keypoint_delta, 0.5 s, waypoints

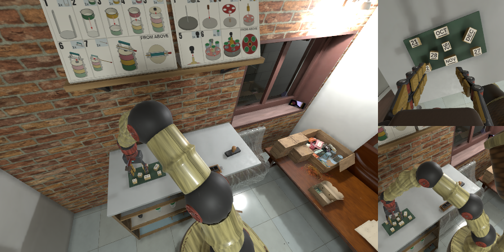R -299 835 470, 1 100 -1, 100 -1 6, 67. Camera 948, 0 69 72, 100 -1 0

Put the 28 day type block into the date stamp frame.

R483536523534499513460500495
